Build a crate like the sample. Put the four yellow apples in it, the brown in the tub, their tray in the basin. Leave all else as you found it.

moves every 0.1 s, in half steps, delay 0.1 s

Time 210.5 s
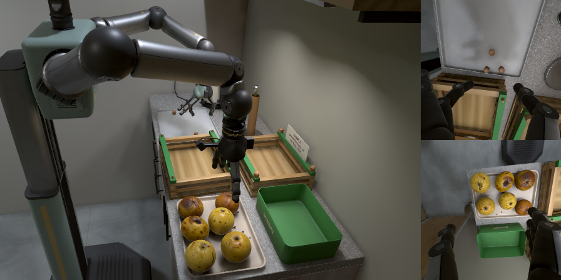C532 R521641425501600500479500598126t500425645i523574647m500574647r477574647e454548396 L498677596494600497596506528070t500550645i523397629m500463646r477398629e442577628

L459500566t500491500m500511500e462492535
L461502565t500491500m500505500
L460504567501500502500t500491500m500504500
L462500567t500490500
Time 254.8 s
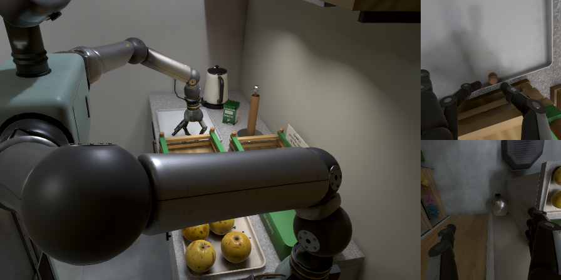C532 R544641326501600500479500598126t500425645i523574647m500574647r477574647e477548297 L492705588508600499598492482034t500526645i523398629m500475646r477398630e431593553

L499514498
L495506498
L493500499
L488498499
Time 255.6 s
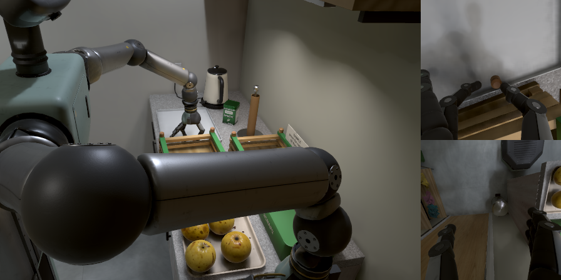C532 R544641326501600500479500598126t500425645i523574647m500574647r477574647e477548297 L489708588508600499598492481034t500526645i523398629m500475646r477398630e430595553

L489496501500498500500
L497494499500488504500
L504494498499478507500
L507494496500470509500
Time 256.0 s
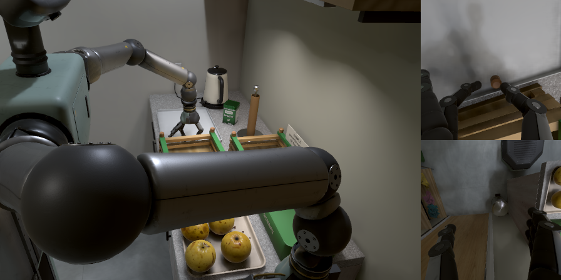C532 R544641326501600500479500598126t500425645i523574647m500574647r477574647e477548297 L488708588506600499599494487034t500526645i523398629m500475646r477398630e429595553

L505492497499466512500
L507490496499466512500
L507492496499466512500
L505492497501468511500
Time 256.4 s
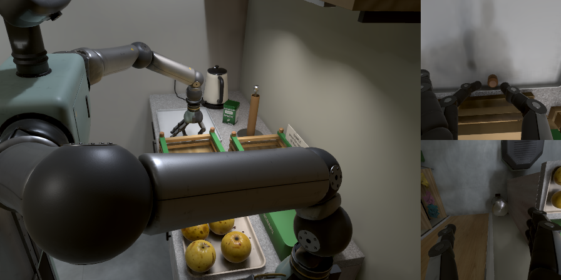C532 R544641326501600500479500598126t500425645i523574647m500574647r477574647e477548297 L490706588499600499599501512034t500526645i523398629m500475646r477398630e436596550

L504492498500474509500
L501494497501484506500
hold
L496498497500500500500
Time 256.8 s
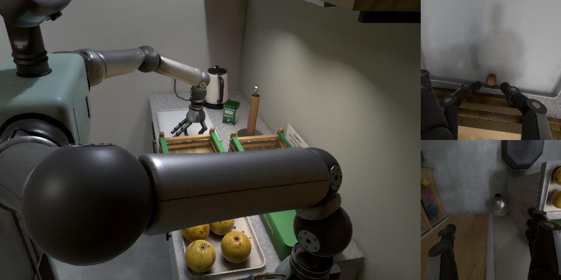C532 R544641326501600500479500598126t500425645i523574647m500574647r477574647e477548297 L491705588493600499596507528034t500526645i523398629m500475646r477398630e443599546

hold
hold
hold
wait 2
L497506499500498500500t500496500m500503500
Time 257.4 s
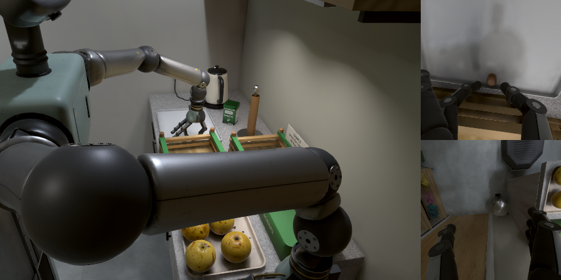C532 R544641326501600500479500598126t500425645i523574647m500574647r477574647e477548297 L491705588493600499596507528034t500526645i523398629m500475646r477398630e443599546

L497516499500496500500t500495500m500504500
L497522499t500495500m500504500
L497520499t500495500m500504500
L498514496t500495500m500504500
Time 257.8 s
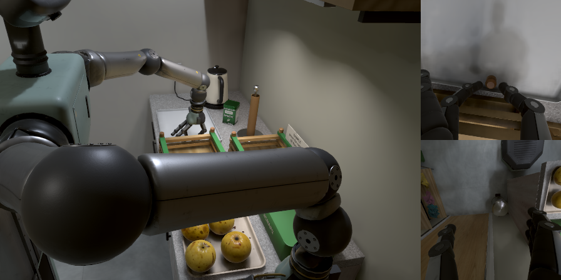C532 R544641326501600500479500598126t500425645i523574647m500574647r477574647e477548297 L491709588493600498595507529027t500523645i523398629m500478646r477398630e445601545

L498506496t500495500m500504500
Lt500495500m500504500
Lt500498500m500499500
Lt500491497i500502502m500514495r500501501
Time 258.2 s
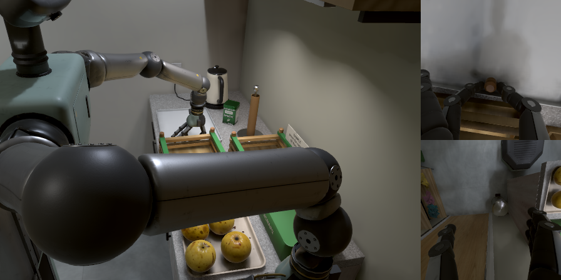C532 R544641326501600500479500598126t500425645i523574647m500574647r477574647e477548297 L491711588493600498595507529019t500518645i523398629m500481647r477398630e446603544

L496500500500498500500t500482492i500506505m500528487r500504503
Lt500475487m500538479r500506505
L496494497i500506505m500535480r500506505
L498478496t500475487i500506505m500536479r500506505
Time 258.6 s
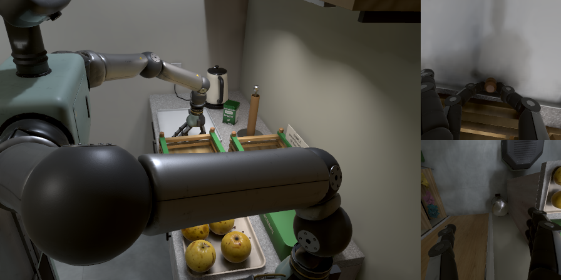C532 R544641326501600500479500598126t500425645i523574647m500574647r477574647e477548297 L491711588493600498595507530015t500516644i523403634m500484646r477402633e446603544

L498458496t500476488i500506505r500506505
L499432494i500507505r500507505
L501408493
L503396487
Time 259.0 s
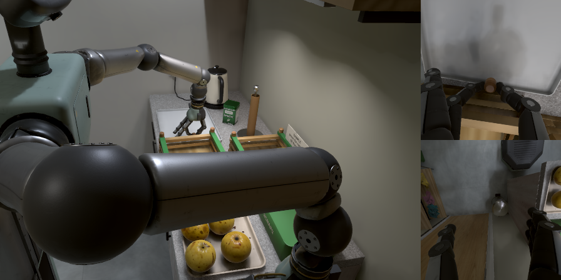C532 R544641326501600500479500598126t500425645i523574647m500574647r477574647e477548297 L491700588494600498595507530015t500516644i523409639m500484646r477409639e443597547

L506398481i500503501r500503502
L517418458i500503502r500504502
L531440433i500504502
L540468415i500505503e516480492
